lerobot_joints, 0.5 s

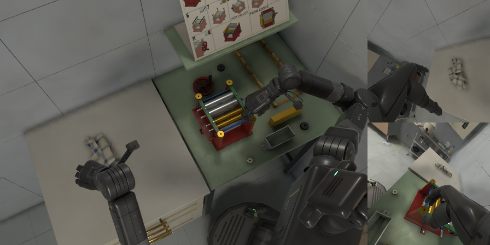R joints -30 61 43 130 95 -79 -30, 279 -349 167, 2 2 -100, 62 78 3, 32, tips 15 23 124, 24 70 126, 6 70 126, -10 40 66, -22 39 59. L joints 89 22 -47 76 49 -102 36, 596 152 387, 0 0 -100, -100 0 0, 96, tips 15 12 123, 21 -106 124, 4 -106 125, -13 -107 122, -28 -104 102. Torso joints 382. Base. Camera 241 254 1329, 22 -36 -91, -89 -45 -3
{"right_j1.pos": -30.1, "right_j2.pos": 61.0, "right_j3.pos": 43.1, "right_j4.pos": 129.8, "right_j5.pos": 95.4, "right_j6.pos": -79.2, "right_j7.pos": -30.1, "right_grip.pos": 33, "right_thumb_x.pos": 14.9, "right_thumb_y.pos": 23.4, "right_thumb_z.pos": 124.2, "right_index_x.pos": 24.0, "right_index_y.pos": 70.3, "right_index_z.pos": 125.6, "right_middle_x.pos": 5.8, "right_middle_y.pos": 69.9, "right_middle_z.pos": 125.5, "right_ring_x.pos": -9.6, "right_ring_y.pos": 40.1, "right_ring_z.pos": 65.8, "right_little_x.pos": -21.5, "right_little_y.pos": 39.4, "right_little_z.pos": 59.3, "left_j1.pos": 89.1, "left_j2.pos": 21.6, "left_j3.pos": -47.4, "left_j4.pos": 75.5, "left_j5.pos": 48.7, "left_j6.pos": -102.3, "left_j7.pos": 35.7, "left_grip.pos": 100, "left_thumb_x.pos": 15.1, "left_thumb_y.pos": 12.0, "left_thumb_z.pos": 123.1, "left_index_x.pos": 21.1, "left_index_y.pos": -105.7, "left_index_z.pos": 124.2, "left_middle_x.pos": 4.0, "left_middle_y.pos": -106.2, "left_middle_z.pos": 125.3, "left_ring_x.pos": -12.5, "left_ring_y.pos": -106.9, "left_ring_z.pos": 121.5, "left_little_x.pos": -28.1, "left_little_y.pos": -104.4, "left_little_z.pos": 102.2, "t1.pos": 381.5, "forward.pos": 0.0, "left.pos": 0.0, "turn_left.pos": 0.0}

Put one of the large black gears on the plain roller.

{"right_j1.pos": -32.9, "right_j2.pos": 46.5, "right_j3.pos": 52.5, "right_j4.pos": 130.5, "right_j5.pos": 89.7, "right_j6.pos": -76.4, "right_j7.pos": -23.7, "right_grip.pos": 48, "right_thumb_x.pos": 14.9, "right_thumb_y.pos": 16.4, "right_thumb_z.pos": 124.2, "right_index_x.pos": 24.0, "right_index_y.pos": 77.3, "right_index_z.pos": 125.6, "right_middle_x.pos": 6.4, "right_middle_y.pos": 77.1, "right_middle_z.pos": 125.5, "right_ring_x.pos": -9.6, "right_ring_y.pos": 40.1, "right_ring_z.pos": 65.5, "right_little_x.pos": -21.4, "right_little_y.pos": 39.5, "right_little_z.pos": 59.4, "left_j1.pos": 89.1, "left_j2.pos": 21.6, "left_j3.pos": -47.4, "left_j4.pos": 75.5, "left_j5.pos": 48.6, "left_j6.pos": -102.3, "left_j7.pos": 35.7, "left_grip.pos": 100, "left_thumb_x.pos": 15.0, "left_thumb_y.pos": 11.9, "left_thumb_z.pos": 123.1, "left_index_x.pos": 21.1, "left_index_y.pos": -105.6, "left_index_z.pos": 124.2, "left_middle_x.pos": 3.9, "left_middle_y.pos": -106.2, "left_middle_z.pos": 125.3, "left_ring_x.pos": -12.6, "left_ring_y.pos": -106.9, "left_ring_z.pos": 121.5, "left_little_x.pos": -28.2, "left_little_y.pos": -104.4, "left_little_z.pos": 102.2, "t1.pos": 381.5, "forward.pos": 0.2, "left.pos": 0.0, "turn_left.pos": 0.0}
